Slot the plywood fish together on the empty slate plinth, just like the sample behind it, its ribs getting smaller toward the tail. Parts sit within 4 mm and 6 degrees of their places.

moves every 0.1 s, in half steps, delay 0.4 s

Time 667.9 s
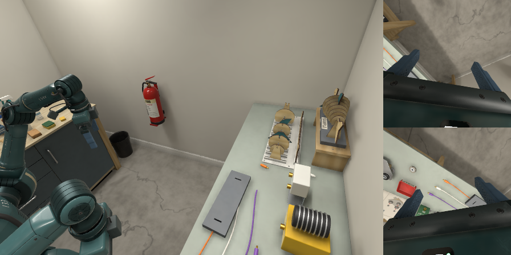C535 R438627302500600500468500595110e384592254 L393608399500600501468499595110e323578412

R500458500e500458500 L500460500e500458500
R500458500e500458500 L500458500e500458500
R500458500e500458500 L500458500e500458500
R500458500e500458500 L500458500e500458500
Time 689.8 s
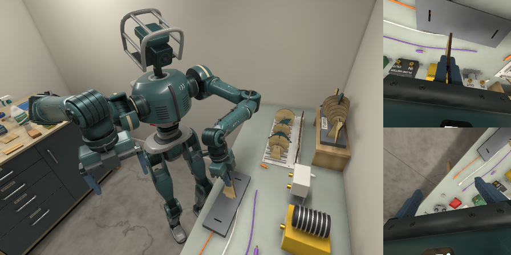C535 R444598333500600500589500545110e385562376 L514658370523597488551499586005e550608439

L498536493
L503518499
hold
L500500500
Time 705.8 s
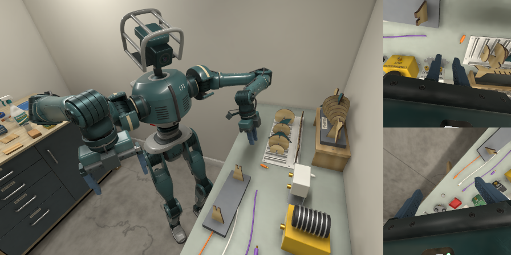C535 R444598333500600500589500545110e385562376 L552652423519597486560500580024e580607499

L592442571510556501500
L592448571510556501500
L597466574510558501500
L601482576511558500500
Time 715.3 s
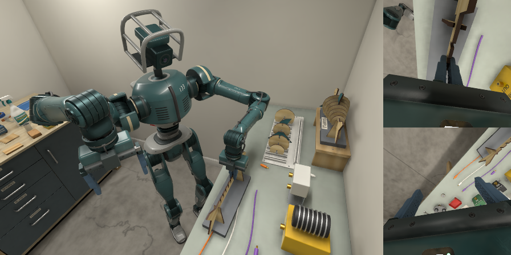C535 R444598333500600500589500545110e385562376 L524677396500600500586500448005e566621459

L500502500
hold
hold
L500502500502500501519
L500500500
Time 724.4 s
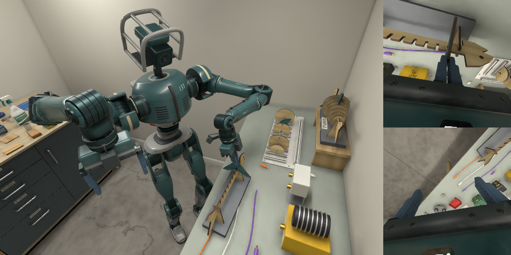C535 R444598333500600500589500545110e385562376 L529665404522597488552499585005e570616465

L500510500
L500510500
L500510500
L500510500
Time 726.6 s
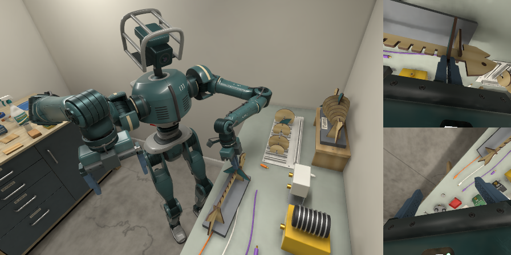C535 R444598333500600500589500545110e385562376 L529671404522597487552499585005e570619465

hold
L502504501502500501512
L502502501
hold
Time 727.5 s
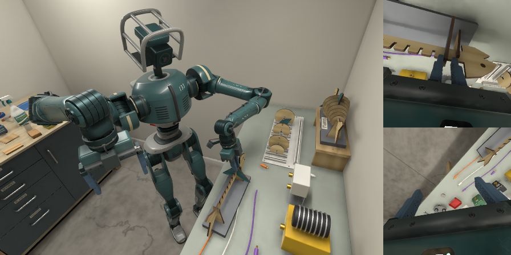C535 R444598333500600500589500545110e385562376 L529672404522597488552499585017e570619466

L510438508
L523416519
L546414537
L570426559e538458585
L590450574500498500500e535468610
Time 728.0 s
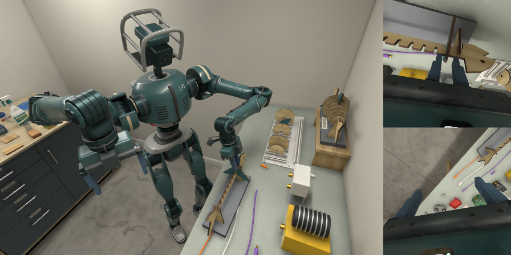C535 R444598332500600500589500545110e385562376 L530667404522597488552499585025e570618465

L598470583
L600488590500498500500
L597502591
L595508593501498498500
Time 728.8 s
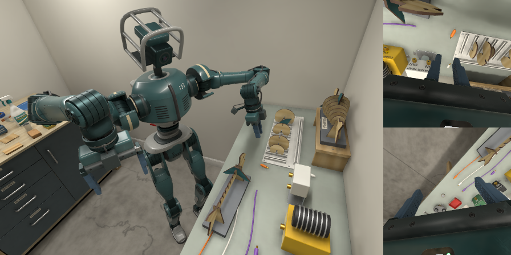C535 R444598333500600500589500545110e385561376 L562649433522597487551500586025e579608505

L586524600e450486593
L582526603501498498500e449490579
L582526605501496498500
L580524604500496500500
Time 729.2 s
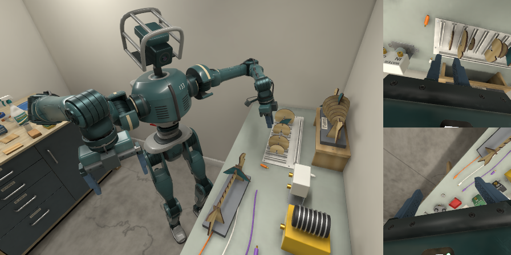C535 R444598333500600500589500545110e385561376 L582653453522597487549501587025e573605533

L577524608
L574520609500498500500
L573516611
L571510610503498499500e476498521
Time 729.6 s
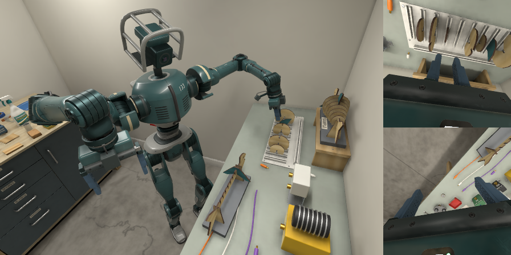C535 R444598333501600500589500545110e385562376 L600658475522597487547501588025e561603551

L566508608e482502515
L554514589e491502507
L537522568e497502503
L523528538e500502500
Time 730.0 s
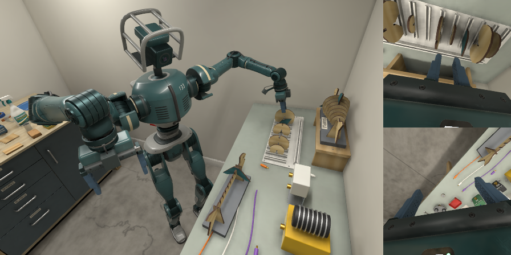C535 R444598333501600500589500545110e385562376 L614662495522597487546502589025e553599559

L509528512e500504500
L500518500
L500506500
hold
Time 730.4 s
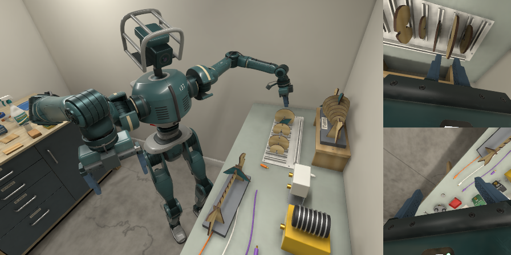C535 R444598333501600500589500545110e385562376 L626666516522597488546501589025e550600561

hold
L500508500
L498518499
L498532499
L498540499500500500491
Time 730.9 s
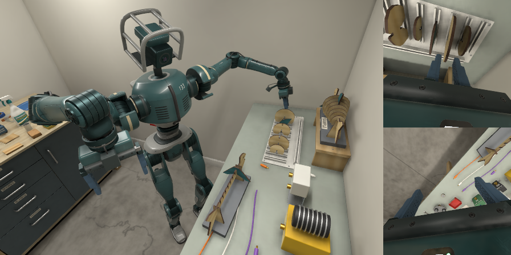C535 R444598333500600500589500545110e385562376 L627669516522597488546501589025e551601561

L499534502
L500524500
L500512500
hold
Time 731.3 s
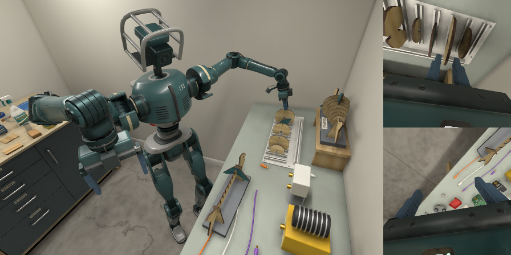C535 R444598333500600500589500545110e385562376 L627673516522597488546500589025e551601560

hold
L500500500500500500484
L500500500
hold
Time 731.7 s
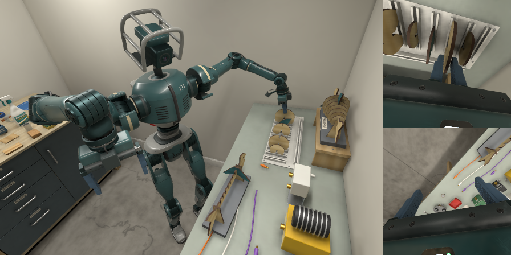C535 R444598333500600500589500545110e385562376 L627679516522597488546501589016e553601559

hold
hold
hold
L500486500
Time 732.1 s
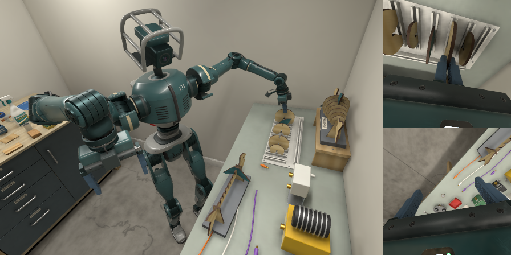C535 R444598333500600500589500545110e385562376 L627679516522597488545501589006e553601559

L500466500
L496436492
L492412480
L485400459
L476400434499500502500e509504493
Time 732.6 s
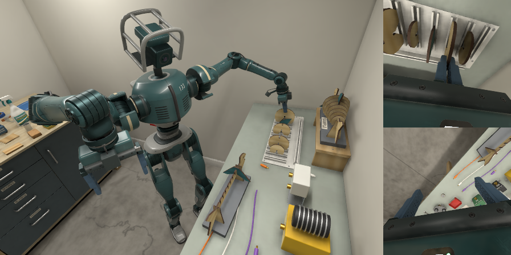C535 R444598333500600500589500545110e385562376 L627677516522597488545500589005e552601559

L466416410
L456436396
L449456387
L444470383500502500500
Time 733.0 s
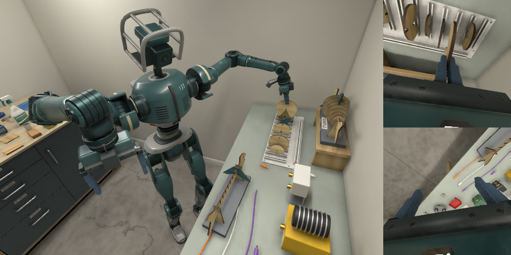C535 R444598333500600500589500545110e385562376 L624658510522597488546500589005e550599561

L439484383
L435492384
L430492386498504499500
L425490387
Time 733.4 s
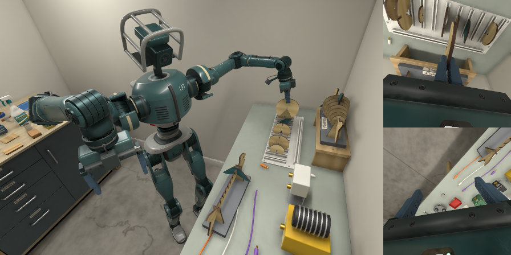C535 R444598333500600500589500545110e385562376 L614645488522597488546500589005e556601556

L423488392
L420482396499502502500e546510406
L417478399499504502500e540504398
L414476402e534502391
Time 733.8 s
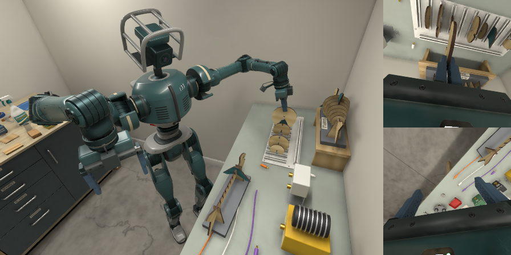C535 R444598333500600500589500545110e385562376 L600643464523597488547500588005e566603544

L409478404500502500500e527498382
L407478408500502500500
Re500500500 L402482410500504500500e506486381
L399486414e496466386
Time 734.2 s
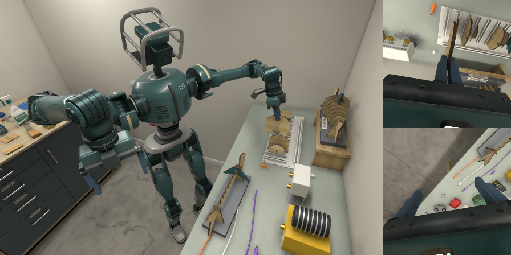C535 R444598333500600500589500545110e385561376 L582638442522597488549500587005e576606524

L397492419497502501500e485454393
L394502422497502501500e475454396
L394518427e467470395
L395534431500502500500e461490395
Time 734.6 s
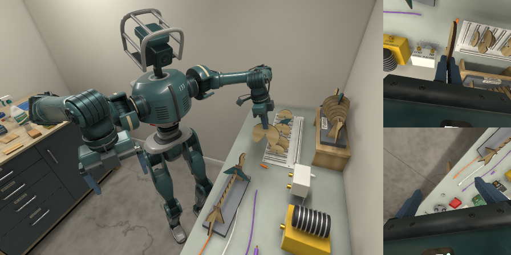C535 R444598333500600500589500545110e385562376 L562634422523597488550499586005e580604498

L410562443e462518410
L428584458e467534431
L456590476
L479586488
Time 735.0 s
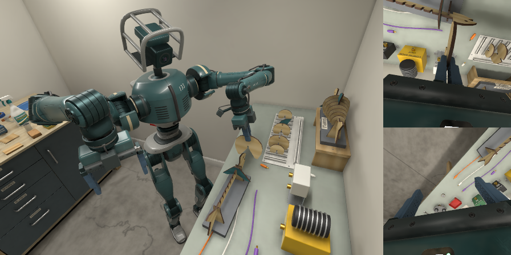C535 R444598333500600500589500545110e385562376 L539636406523596487551499586005e575595475

L495566496
L500544500
L499520502
hold
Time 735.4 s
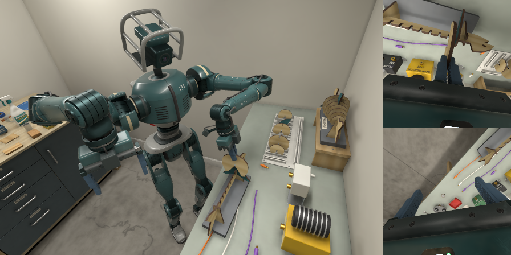C535 R444598332500600500589500545110e385562376 L526653398523596487551499586005e568601459

L500500500
hold
hold
L502504501
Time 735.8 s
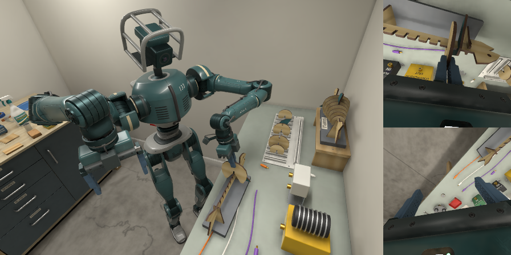C535 R444598333500600500589500545110e385562376 L526661398523596487552499586005e567607458

L502508501
L502510501
L502510501
L502510501
L502510501
L500508500
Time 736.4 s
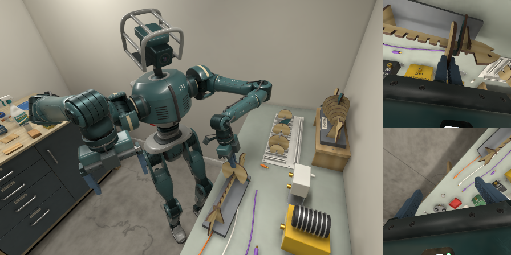C535 R444598333500600500589500545110e385562376 L526662398523597487552499586005e567607459

L500508500
L500510500
L500512500
L500510500
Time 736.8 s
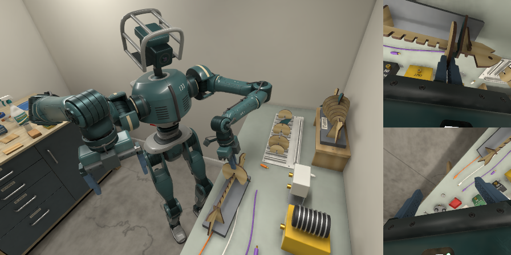C535 R444598333500600500589500545110e385562376 L526664398523597487552499586005e568608459

L500510500
L500510500
L500510500
L500508500
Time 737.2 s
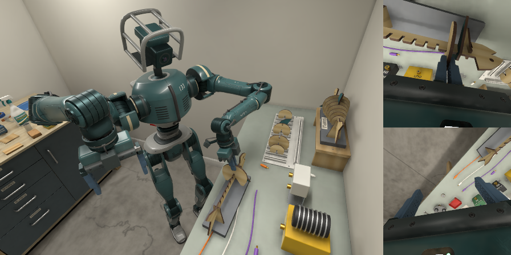C535 R444598333500600500589500545110e385562376 L526666398523597487552499586005e567610459

L500508500
L500506500
hold
hold
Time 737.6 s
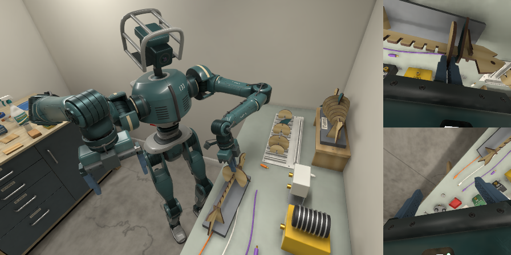C535 R444598333500600500589500545110e385562376 L526668398523597487552499586005e567611459

L502502501502500501512
L502500501
L500500500500500500500
hold
hold
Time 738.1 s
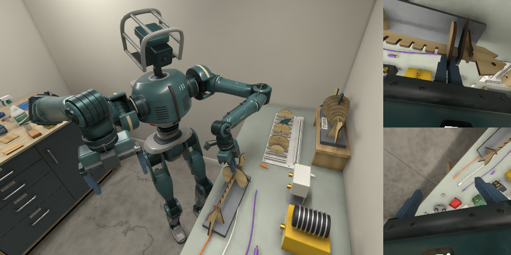C535 R444598333500600500589500545110e385562376 L526669398523596487551500586005e567611459

hold
hold
hold
L500484500
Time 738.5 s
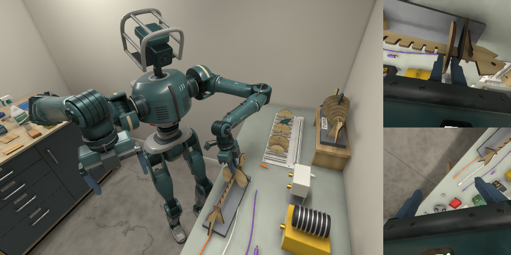C535 R444598333500600500589500545110e385562376 L526669398523597487552499586017e567611459

L502464501500500500507e502478501
L506436502e505460504
L517412506
L542404519
L571414533
L595436548
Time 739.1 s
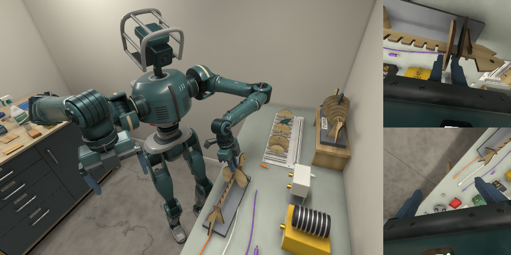C535 R444598333500600500589500545110e385562376 L526666399523597487552499586022e568609459

L607460559500498500500
L608484566500496500500e532496609
L603504568500496500500
L596534572500496500500
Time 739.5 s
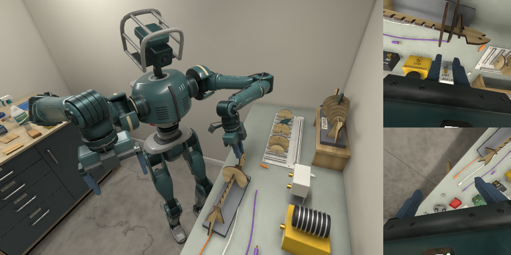C535 R444598332501600500589500545110e385562376 L535647402523597487552499586024e572600467

L589556572502496501500
L587558577502496501500
L586544581501496498500
L584528591501496498500
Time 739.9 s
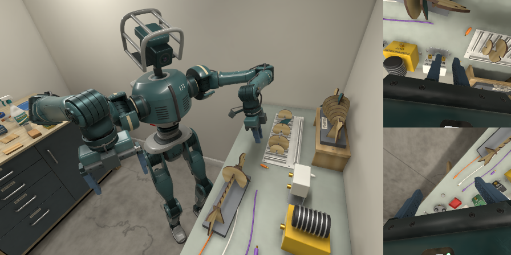C535 R444598333501600500589500545110e385562376 L555642414522597487550500587024e579599490

L582518597500496500500
L577526599500496500500
L569542594
L548558570
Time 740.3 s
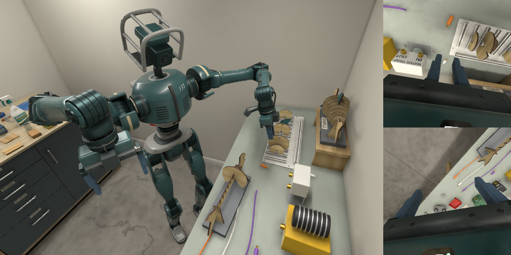C535 R444598333500600500589500545110e385562376 L576653432522597488548500588024e579605513

L528566542
L512556519
L504538508
L500518500
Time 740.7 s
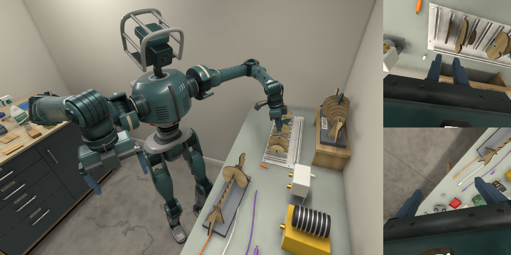C535 R444598333501600500589500545110e385562376 L593660452522597488546500589024e572606534

hold
hold
hold
L500508500
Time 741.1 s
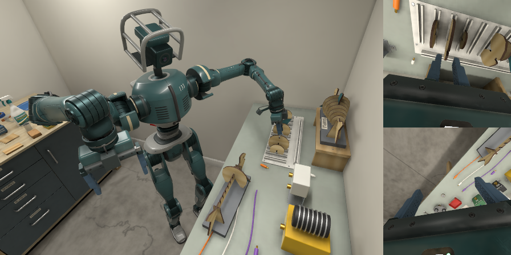C535 R444598333500600500589500545110e385562376 L597671458522597488545500589024e570606538

L500518500
L500530500
L498538499500500500492
L499534502
L499522502
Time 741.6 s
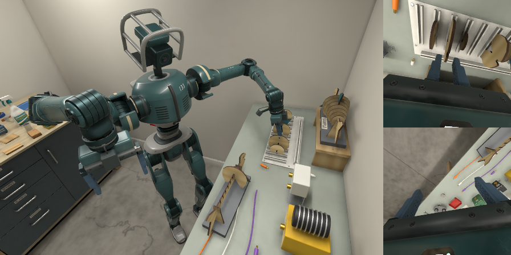C535 R444598333500600500589500545110e385562376 L597672458522597488545500589024e570607538

L500510500
hold
hold
L500500500500500500484
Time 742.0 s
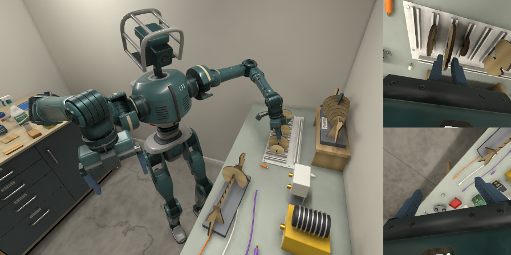C535 R444598333500600500589500545110e385562376 L596679458522597489545500589016e571608537

hold
L500502500
hold
hold
